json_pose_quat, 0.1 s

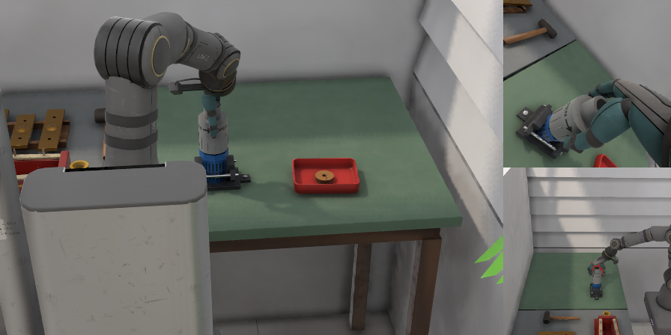R 459 -135 137, -2 0 -100, 100 -5 -2, 60, tips 12 3 105, 20 76 105, 5 76 106. Base. Camera -970 -88 935, 84 -7 -53, -9 -100 -1
{"arm": {"position": [0.459, -0.135, 0.137], "rotation": [0.006, -0.724, -0.690, 0.005], "gripper": 0.060, "thumb": [0.012, 0.003, 0.105], "index": [0.020, 0.076, 0.105], "middle": [0.005, 0.076, 0.106]}, "base": [0.000, 0.000, 0.000]}

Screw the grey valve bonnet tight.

{"arm": {"position": [0.461, -0.134, 0.138], "rotation": [0.000, -0.513, -0.858, 0.002], "index": [0.020, 0.075, 0.105]}}
